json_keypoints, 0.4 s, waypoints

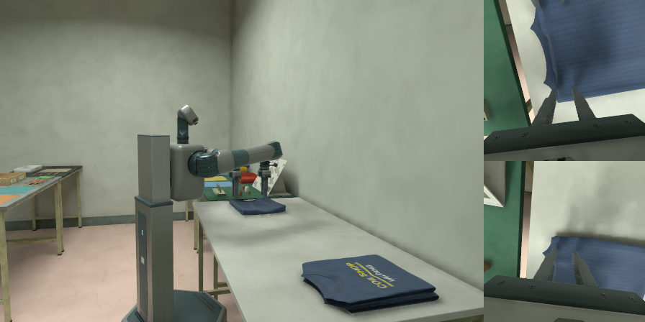R 680 47 62, 0 0 -100, -35 -94 0, 40. L 489 118 63, 0 0 -100, -36 -93 0, 40. Base. Camera -736 -1637 520, 58 80 -11, 81 -59 1
{"right": {"points": [680.3, 47.2, 182.0, 690.4, 74.9, 61.9, 669.6, 19.0, 62.1]}, "left": {"points": [488.9, 118.7, 182.5, 478.5, 90.5, 62.5, 500.0, 146.4, 62.5]}, "base": [0.0, 0.0, 0.000]}

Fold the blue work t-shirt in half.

{"right": {"points": [684.4, 45.9, 167.4, 694.2, 76.8, 47.4, 674.0, 15.4, 47.4]}, "left": {"points": [477.4, 115.9, 168.4, 467.3, 84.8, 48.5, 488.1, 146.3, 48.4]}}
